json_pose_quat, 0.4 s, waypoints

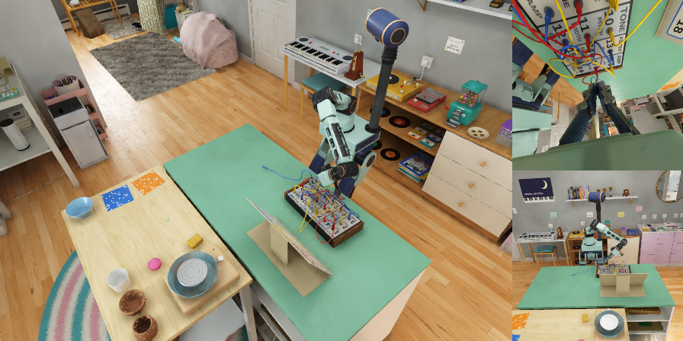R 442 213 175, -2 -66 -75, 100 -1 -1, 8. Base. Camera 1296 1012 1342, -40 -61 -68, -81 59 -6
{"arm": {"position": [0.442, 0.213, 0.175], "rotation": [0.245, 0.663, 0.659, -0.257], "gripper": 0.008}, "base": [0.000, 0.000, 0.000]}

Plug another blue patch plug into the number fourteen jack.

{"arm": {"position": [0.445, 0.241, 0.119], "rotation": [0.263, 0.664, 0.644, -0.274], "gripper": 0.000}}
